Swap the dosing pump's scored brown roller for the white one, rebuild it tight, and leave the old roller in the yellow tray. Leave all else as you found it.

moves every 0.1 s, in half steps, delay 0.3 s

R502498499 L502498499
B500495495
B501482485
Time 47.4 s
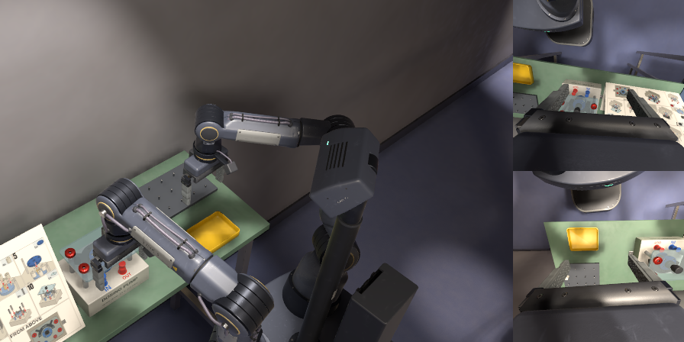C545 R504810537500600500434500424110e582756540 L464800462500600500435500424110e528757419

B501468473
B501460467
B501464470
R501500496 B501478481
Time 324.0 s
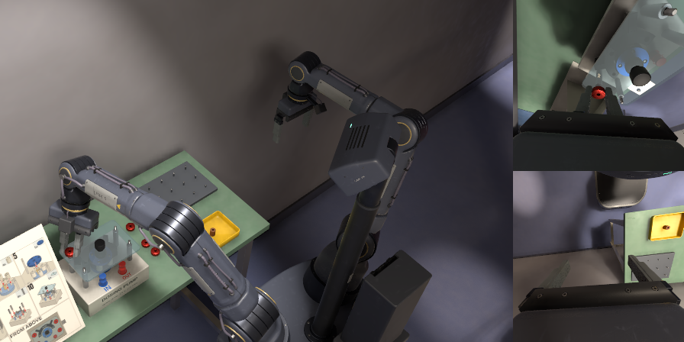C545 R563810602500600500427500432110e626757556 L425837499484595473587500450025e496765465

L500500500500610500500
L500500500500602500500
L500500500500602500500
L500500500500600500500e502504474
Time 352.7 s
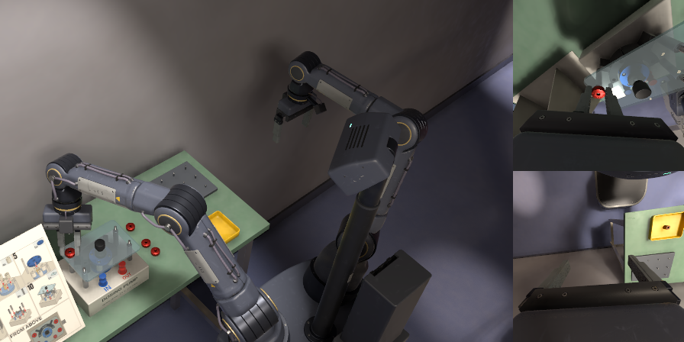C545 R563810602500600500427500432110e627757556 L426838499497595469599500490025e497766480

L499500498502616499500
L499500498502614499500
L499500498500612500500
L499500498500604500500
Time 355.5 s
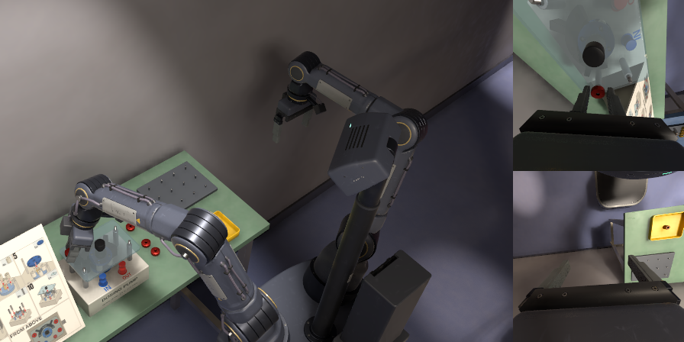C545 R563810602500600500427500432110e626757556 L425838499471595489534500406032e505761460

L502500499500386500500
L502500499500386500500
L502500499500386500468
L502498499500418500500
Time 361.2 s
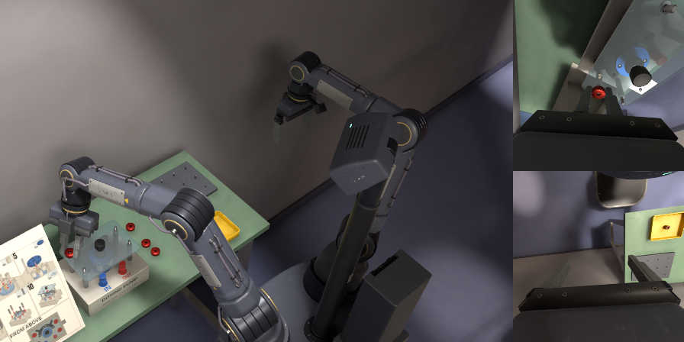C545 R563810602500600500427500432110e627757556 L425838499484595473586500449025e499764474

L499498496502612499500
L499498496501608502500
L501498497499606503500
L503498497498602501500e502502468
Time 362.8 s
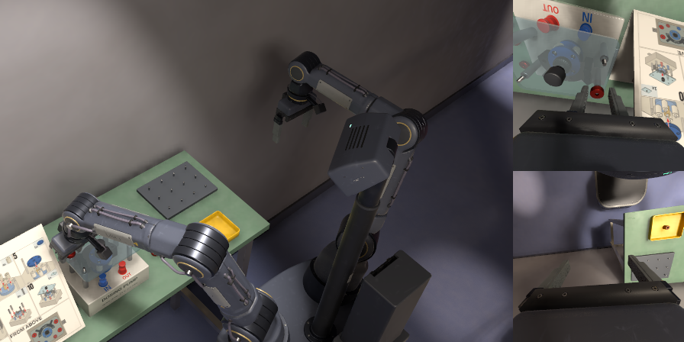C545 R563810602500600500427500432110e626757556 L425838499476595519437500423038e506761451

L534454520496502495500
L563464536496504493500
L588480552493504492500
L601490561492504490500
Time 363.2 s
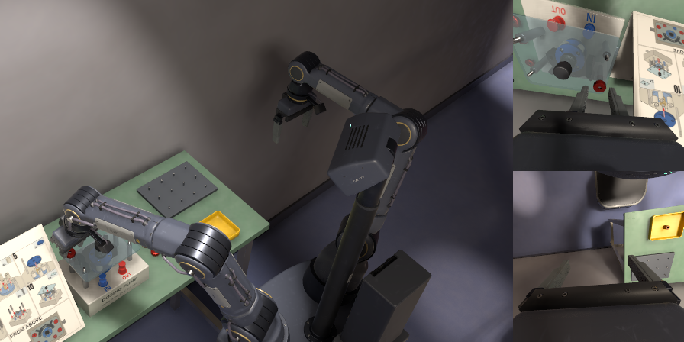C545 R563810602500600500427500432110e626757556 L428831501477596518436500423038e508760451

L602496562492502490500
L606500563492504490500
L606500563492504490500
L600514559492504490500
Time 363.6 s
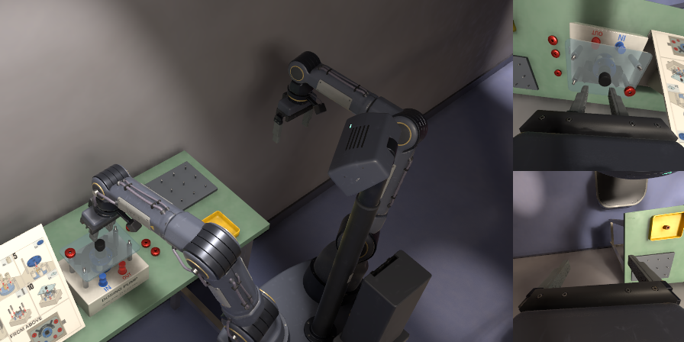C545 R563810602500600500427500432110e626757556 L448828513484598514435500424038e512759450

L593536555492504490500
L571568541492504490500
L542598524492504490500
L517610507492504490500
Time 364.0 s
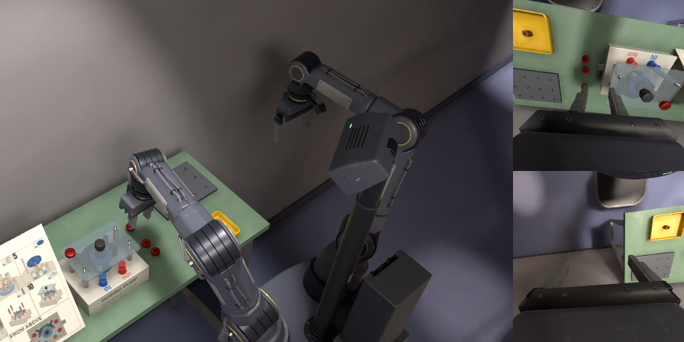C545 R563810602500600500427500432110e626757556 L470832526491599508432500426038e511759453

L504606501493504492500
L501584497494504494500
L501556497
L501530497499500498500
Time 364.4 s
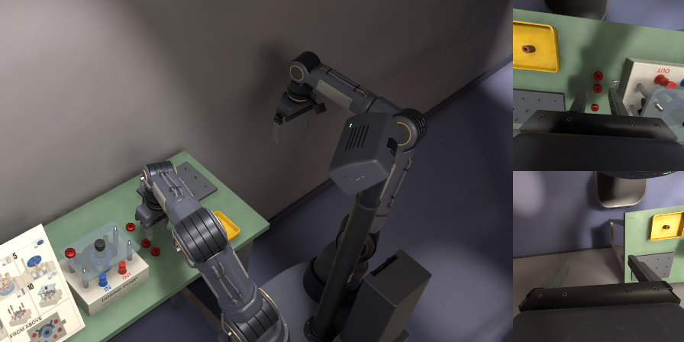C545 R563810602500600500427500432110e626757556 L475854530498600502430500428038e503761463

L501510497
hold
hold
L500512500
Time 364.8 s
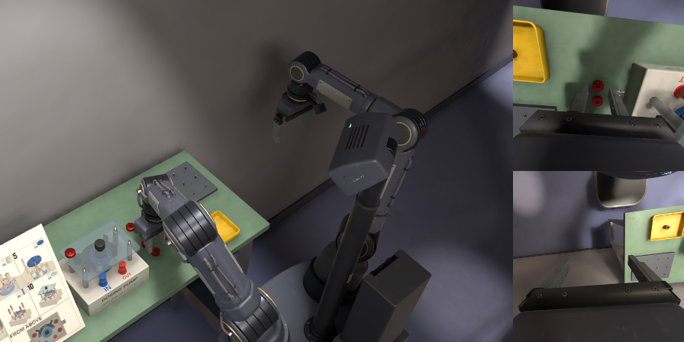C545 R563810602500600500427500432110e627757556 L475863529500600500430500429038e500763467

L501528502
L503536501
L502532499
L501518497
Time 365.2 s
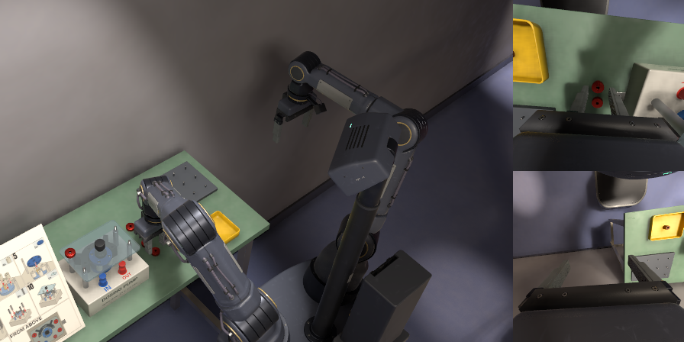C545 R563810602500600500427500432110e627757556 L475866530500600500430500429038e498764468

hold
hold
L500498500500500500463
hold
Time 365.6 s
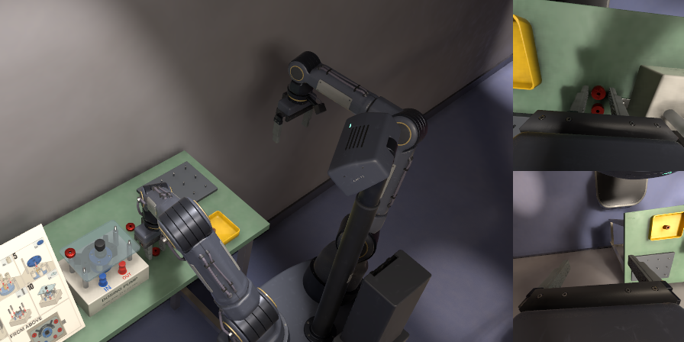C545 R563810602500600500427500432110e627757556 L475870530500600500430500429038e497765470

hold
L501498497
hold
hold
hold
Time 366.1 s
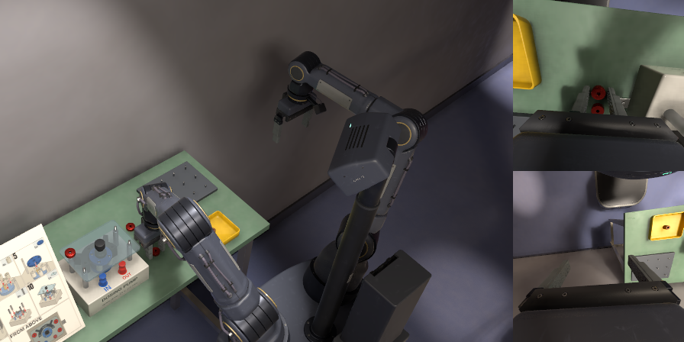C545 R563810602500600500427500432110e627757556 L475870530500600500430500429025e497765470

hold
L502482499
L502462499500494500500
L502444499500464500500
L499432498500430500500
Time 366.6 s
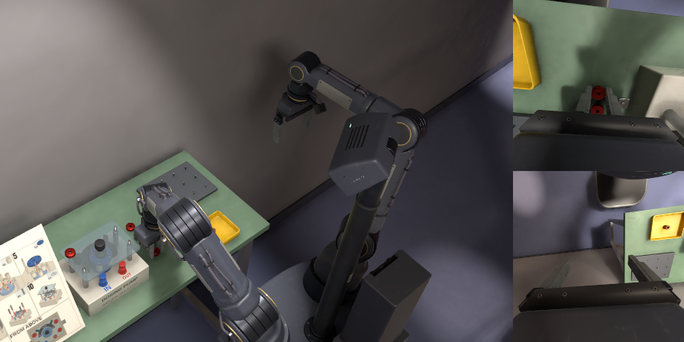C545 R563810602500600500427500432110e627757556 L475869530500600500430500429025e497765470

L502422499500406500500
L502416499500398500500
L501412497500394500500
L499416496500396500500
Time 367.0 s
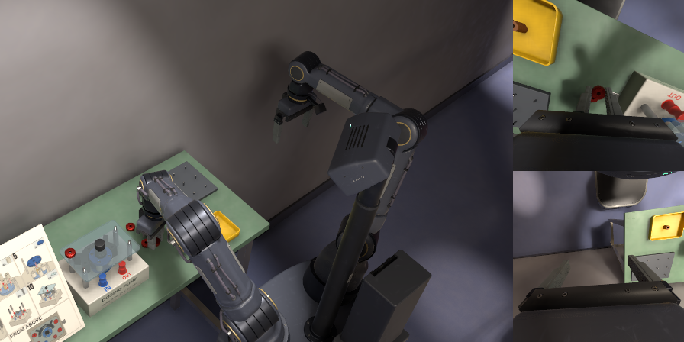C545 R563810602500600500427500432110e627757556 L475855530500600500468500405025e503761465

L490420489499396498500
L481426477499394498500
L467446460500394500500
L454466446498394501500
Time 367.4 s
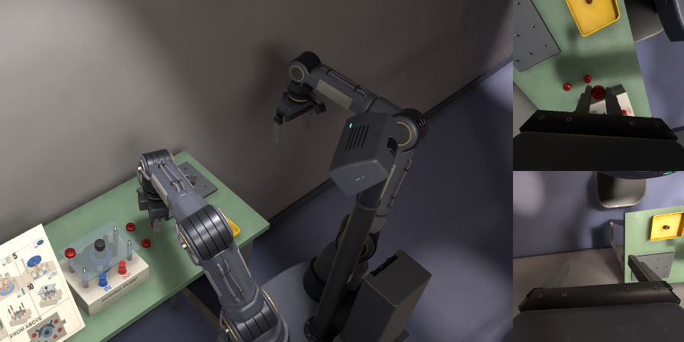C545 R563810602500600500427500432110e627757556 L474836529500600500547500411025e509759461

L447490438498394501500
L450510441500398500500
L466524457500418500500
L483528476498444501500
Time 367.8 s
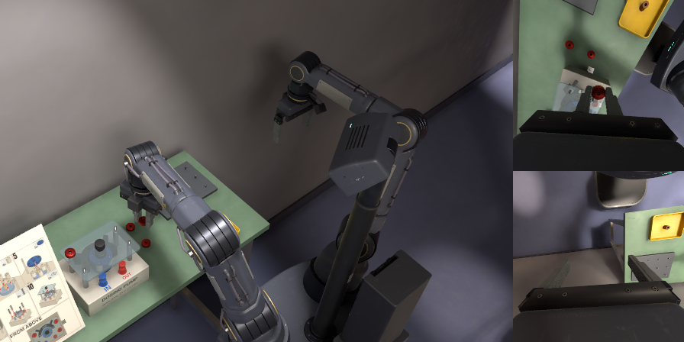C545 R563810602500600500427500432110e626757556 L465829519500600500596500471025e511758456

L493518492499472503500
L499506498501492502500
hold
hold
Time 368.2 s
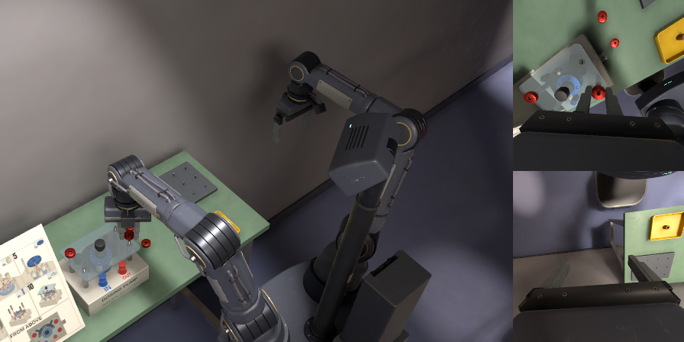C545 R563810602500600500427500432110e626757556 L460834513500600499599500516025e511758456

L501506497
L501514497
L501516497
L502516499
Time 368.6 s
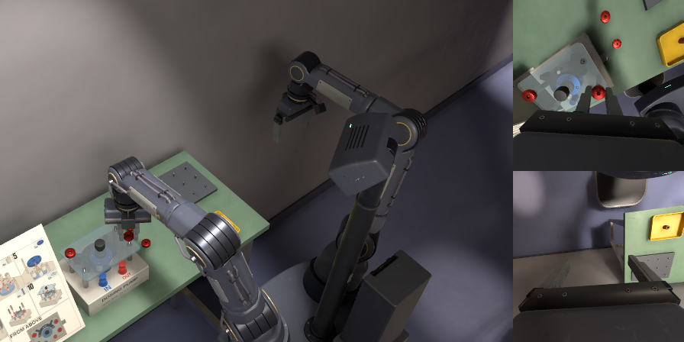C545 R563810602500600500427500432110e626757556 L460834512500600500599500516025e511758456

hold
L501508497
hold
hold
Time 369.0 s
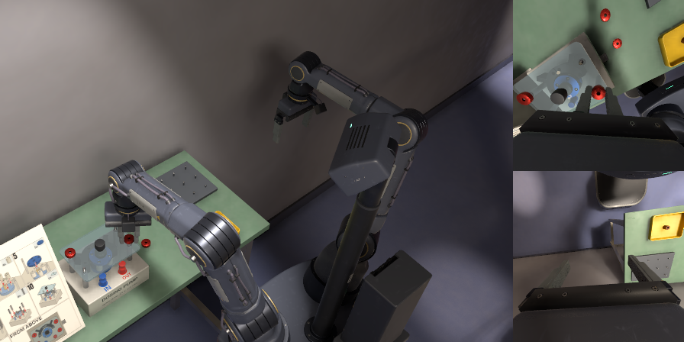C545 R563810602500600500427500432110e626757556 L460837512500600500599500516025e511758456

L499500498500548500500
L499500498500596500500
L499500498500616500500
L499500498500618500500
L499500498500616500500
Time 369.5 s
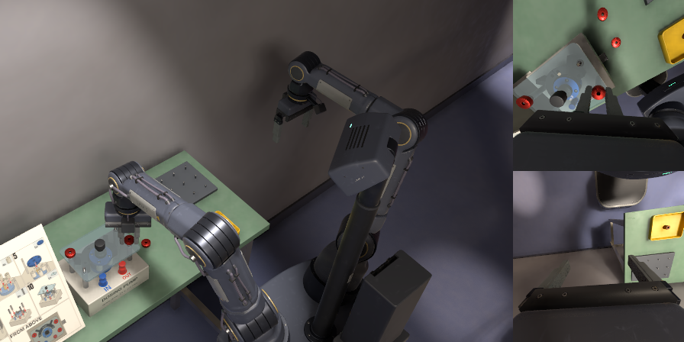C545 R563810602500600500427500432110e626757556 L460837512500600500600500492025e511759456

L499500498500618500500
L499500498500616500500
L501500497500618500500
L501500497502618499500
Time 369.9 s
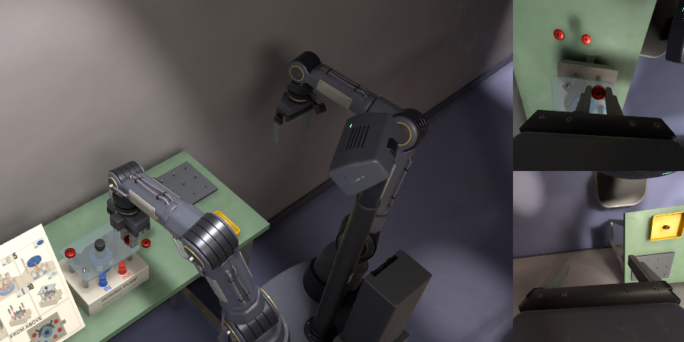C545 R563810602500600500427500432110e626757556 L460838512500600500558500419025e510759456

L499500498502620499500
L499500498500618500500
L499500498501616502500
L499500498502620499500
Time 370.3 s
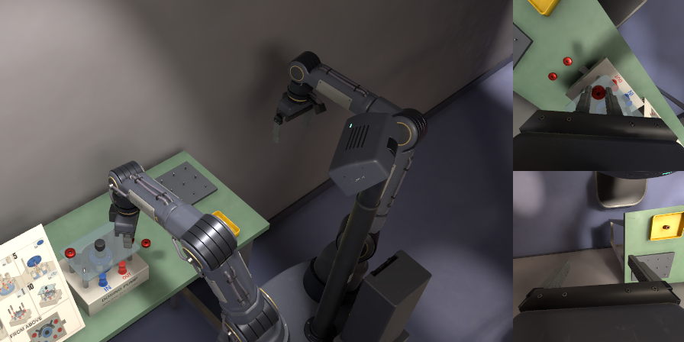C545 R563810602500600500427500432110e626757556 L460838512500600500474500403025e509759455

L499500498502618499500
L499500498500618500500
L499500498501620502500
L499500498502616499500
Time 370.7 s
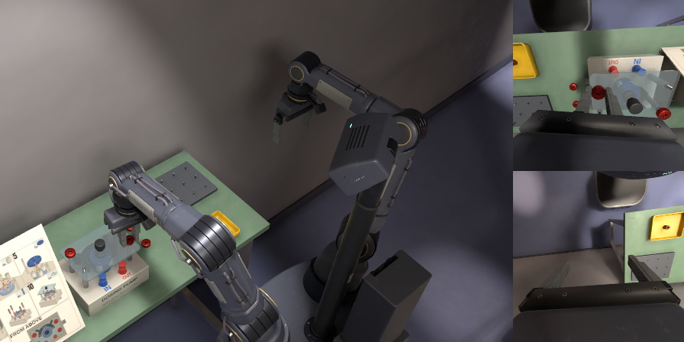C545 R563810602500600500427500432110e626757556 L460838513500600500409500458025e509759455

L499500498500614500500
L499500498501616502500
L499500498503616501500
L499500498501620502500
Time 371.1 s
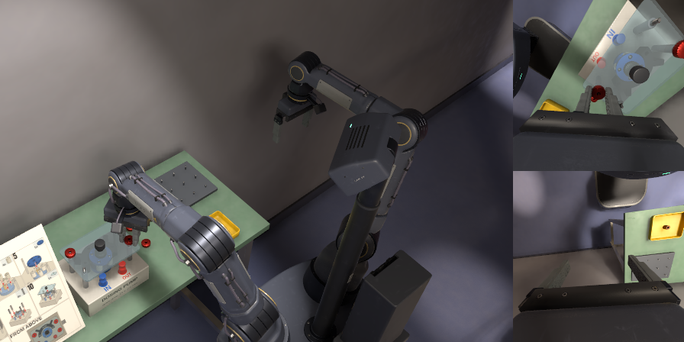C545 R563810602500600500427500432110e626757556 L460838513501600500406501534025e508760454

L499500498501616502500
L499500498502614499500
L499500498502608499500
L499500498501570502500
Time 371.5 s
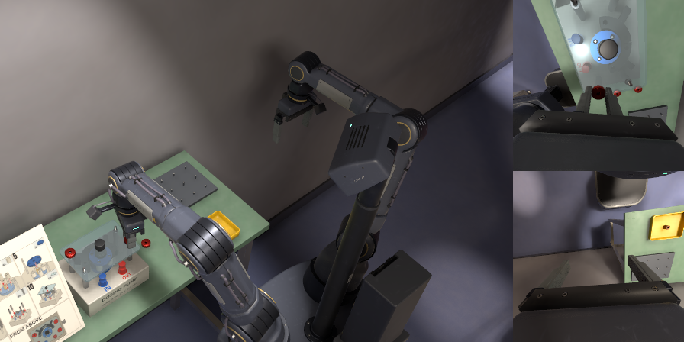C545 R563810602500600500427500432110e626757556 L460838512500600499477501597025e508760453

L499500498501526502500
hold
hold
L499500498503500501510
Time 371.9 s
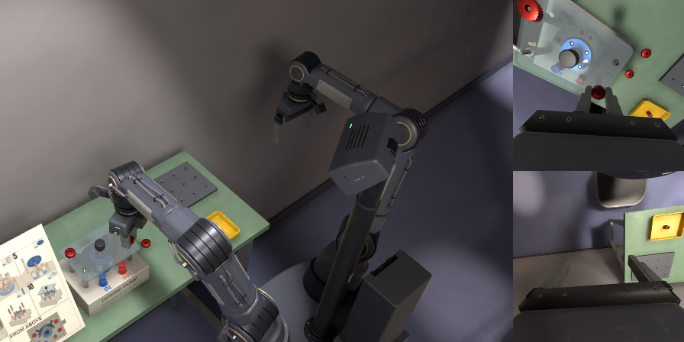C545 R563810602500600500427500432110e626757556 L460838512500600499538501593025e507760453

L499500498502500499507
hold
hold
hold
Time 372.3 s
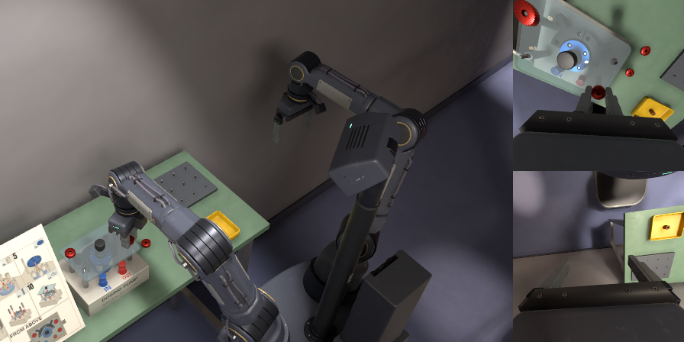C545 R563810602500600500427500432110e626757556 L460838512501600500539500592025e507760453

hold
L502498499501492502500
L502498499501450502500
L502498499500408500500
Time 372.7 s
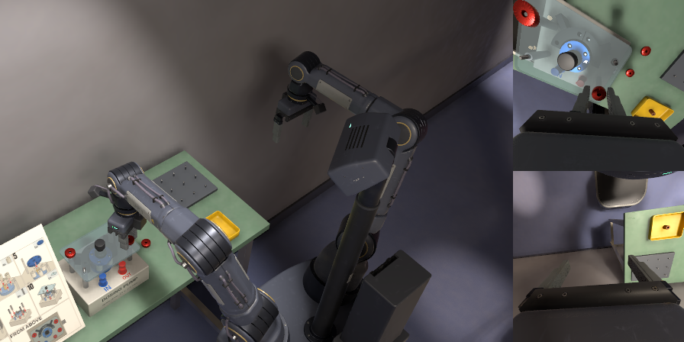C545 R563810602500600500427500432110e626757556 L460838512501600500539500592032e507760453

L502498499500388500500
L502498499500384500500
L501498497500386500500
L502498499499386498500
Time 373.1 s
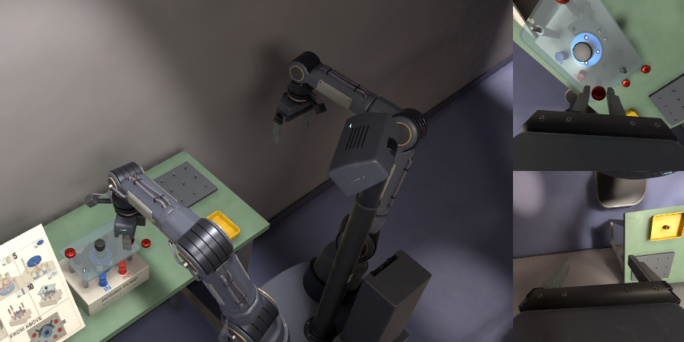C545 R563810602500600500427500432110e626757556 L460838513500600500481500598032e508760453

L502498499499382498500
L502498499500384500500
L501498497500386500500
L501500497500384500500
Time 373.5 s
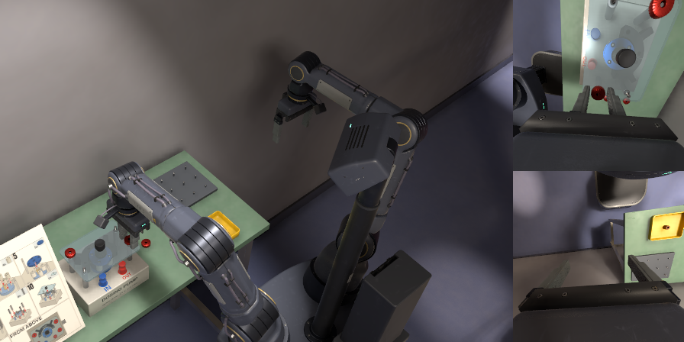C545 R563810602500600500427500432110e626757556 L460838512500600500412500548032e509760454

L502500499500382500500
L502498499500386500500
L502498499499384498500
L502498499499382498500
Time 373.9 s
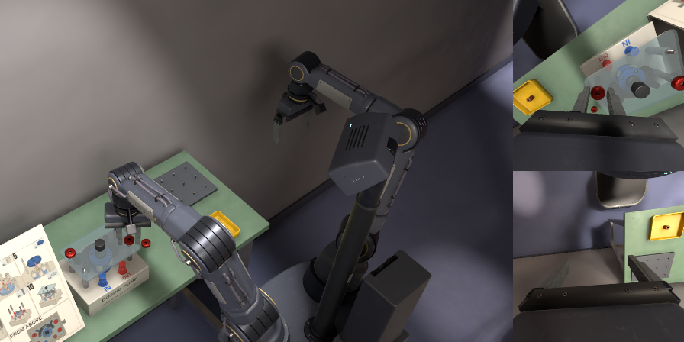C545 R563810602500600500427500432110e626757556 L460838512500600500407500464032e509759454

L501498497500386500500
L502498499500384500500
L502498499500384500500
L502498499500382500500
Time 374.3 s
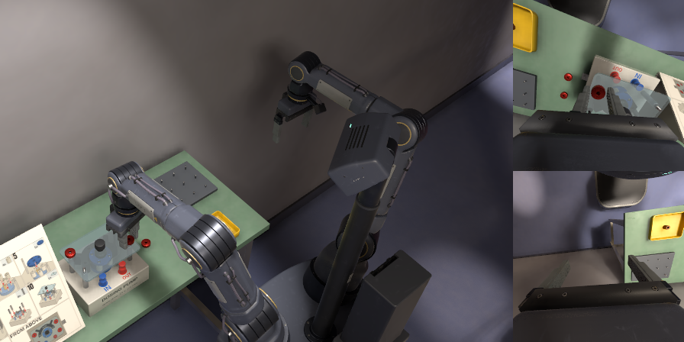C545 R563810602500600500427500432110e626757556 L460838512500600500468500405032e510759455

L501500497500384500500
L501500497500386500500
L502498499500386500500
L502498499500386500500
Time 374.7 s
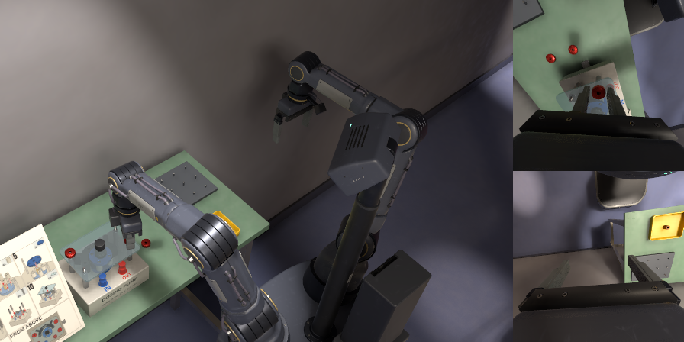C545 R563810602500600500427500432110e626757556 L460838512500600500554500416032e510759456

L502498499500384500500e496502499
L501498497500392500468
L499498498500432500500
hold
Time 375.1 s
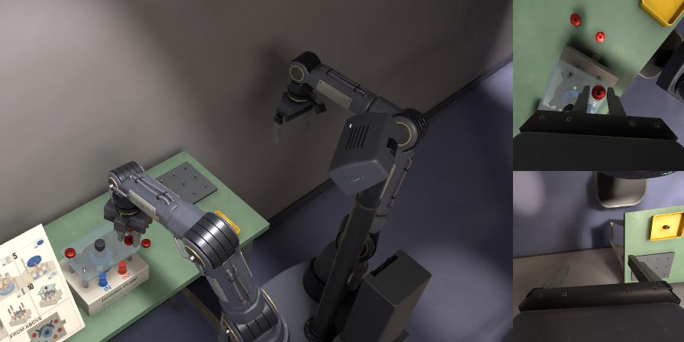C545 R563810602500600500427500432110e626757556 L460838513500600500599500487032e510759456

L502500499
hold
hold
L499500498500508500500
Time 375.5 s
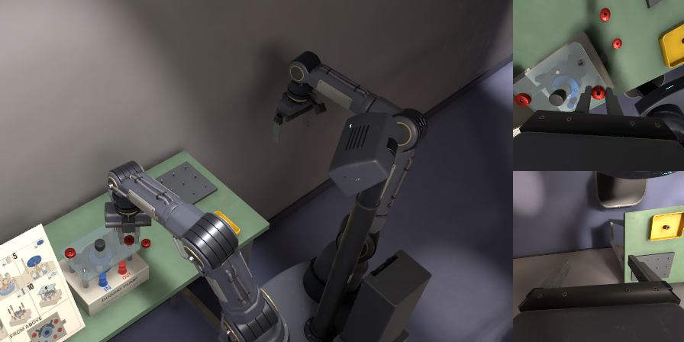C545 R563810602500600500427500432110e626757556 L460837513500600500599500516025e510759456

L499500498500548500500
L499500498501592502500
L499500498501614502500
L499500498500618500500
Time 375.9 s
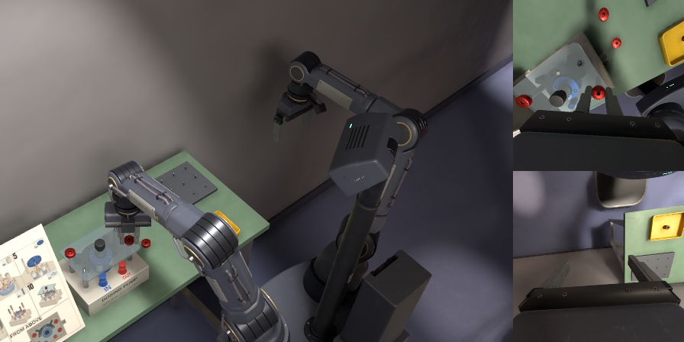C545 R563810602500600500427500432110e626757556 L460837513501600500600499502025e510759456

L499500498501616502500
L499500498503616501500
L499500498502618499500
L499500498500618500500
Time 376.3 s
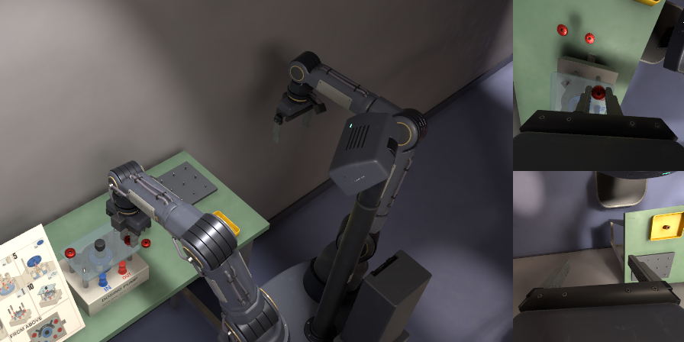C545 R563810602500600500427500432110e626757556 L460838513500600499567500426025e510759455

L499500498501620502500
L499500498503620501500
L499500498501616502500
L499500498501620502500
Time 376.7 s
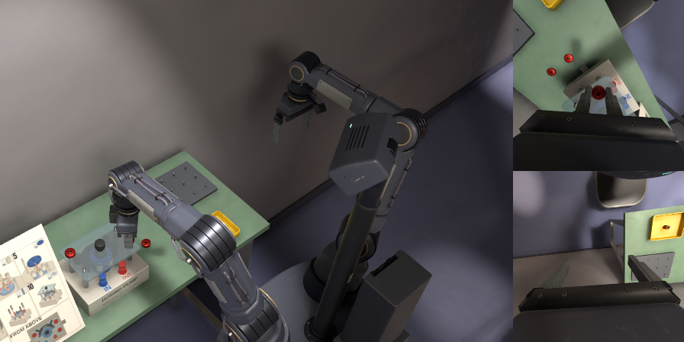C545 R563810602500600500427500432110e626757556 L460838512500600500484500401025e509759455

L499500498502616499500
L499500498502618499500
L499500498503618501500
L500500500503616501500
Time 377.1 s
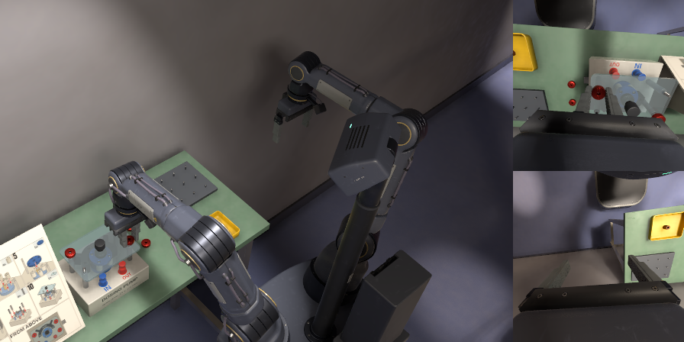C545 R563810602500600500427500432110e626757556 L460838512500600499420500440025e509760454

L500500500500616500500
L500500500500618500500
L500500500500616500500
L499500498500618500500
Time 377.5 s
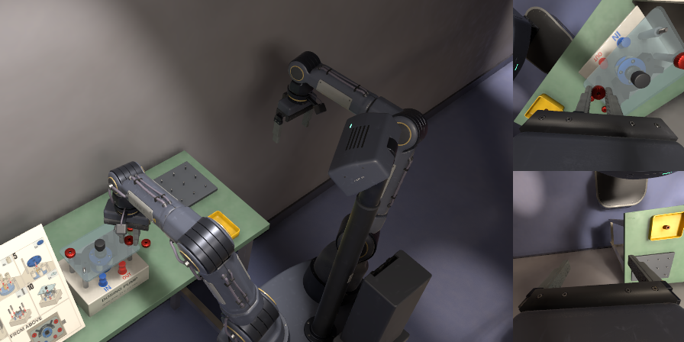C545 R563810602500600500427500432110e626757556 L460838512500600500406500534025e508760454

L499500498502616499500
L499500498502618499500
L499500498501618502500
L499500498501610502500
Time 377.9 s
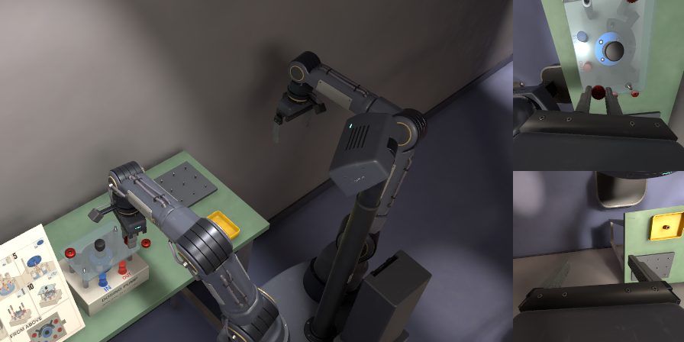C545 R563810602500600500427500432110e626757556 L460838512500600500465501594025e508760453

L499500498502568499500
L499500498500526500500
hold
hold
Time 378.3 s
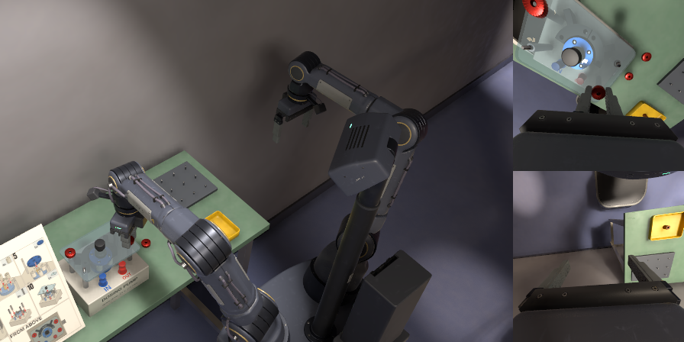C545 R563810602500600500427500432110e626757556 L460838512501600499537500593025e507761453

L499500498501498502510
L499500498501498502507
hold
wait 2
L504498499
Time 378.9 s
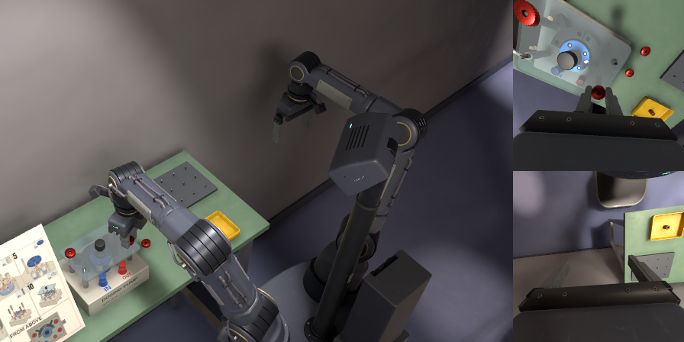C545 R563810602500600500427500432110e626757556 L460838512500600499538500592027e507760453

L504498499500492500500
L502498499500452500500
L502498499500408500500
L502498499500390500500
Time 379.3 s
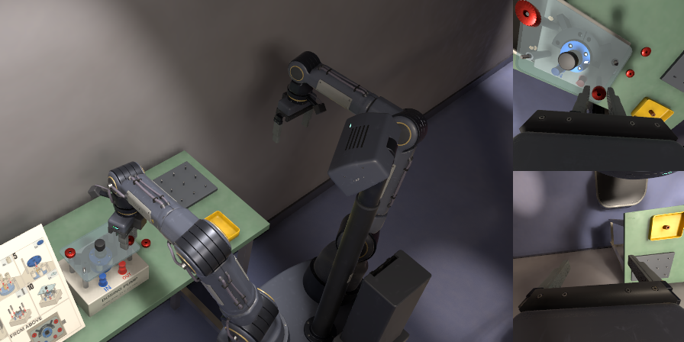C545 R563810602500600500427500432110e626757556 L460838512500600499536501593032e507760453

L502498499500386500500
L502498499500384500500
L501500497500382500500
L501500497500384500500
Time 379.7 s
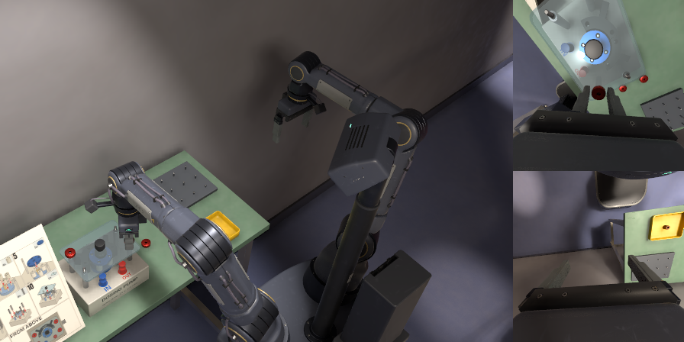C545 R563810602500600500427500432110e626757556 L460838512500600500462500592032e508760453

L502498499500384500500
L502498499500386500500
L502498499500384500500
L502500499500386500500
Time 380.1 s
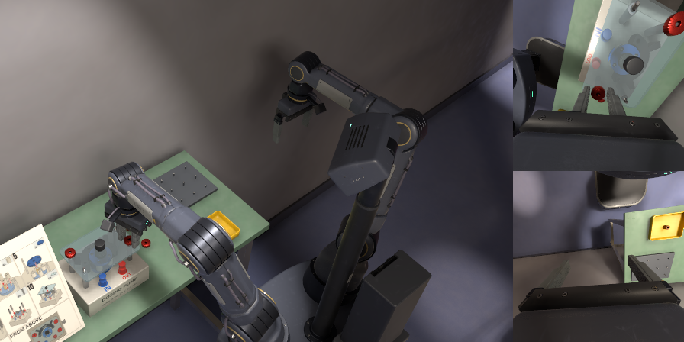C545 R563810602500600500427500432110e626757556 L460838512500600500404500529032e508760454

L502500499500384500500
L501498497499382498500
L501498497499382498500
L502500499500386500500
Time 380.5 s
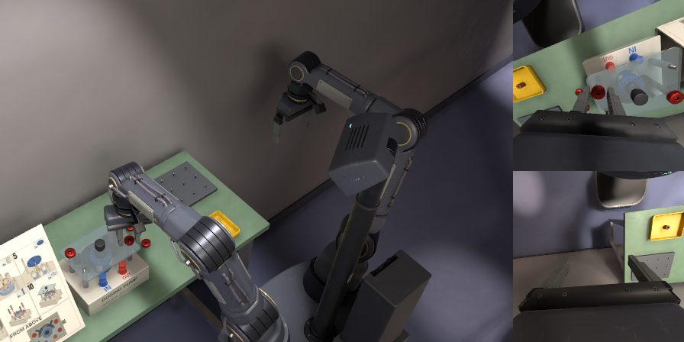C545 R563810602500600500427500432110e626757556 L460838513500600500417500445032e509759454

L502500499500386500500
L501498497500386500500
L502498499500384500500
L502498499500384500500
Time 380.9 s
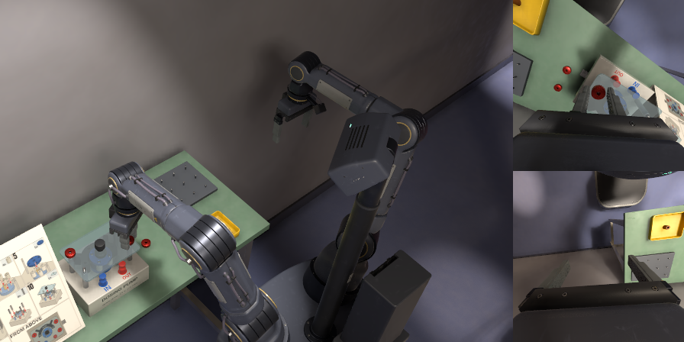C545 R563810602500600500427500432110e626757556 L460838512500600500490500400032e510759455

L502498499500384500500
L501498497500382500500
L502500499500384500500
L502500499500384500500
